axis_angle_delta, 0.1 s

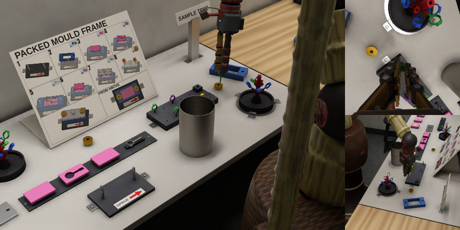R 666 -144 924, -17 20 -96, -92 32 23, 7. Camera -471 653 1739, 71 -38 -59, -48 -88 -1

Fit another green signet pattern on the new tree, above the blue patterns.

position: -1.2 -2.5 0.4; rotation: 0.25 0.39 -0.89 9.6; gripper: 0.0
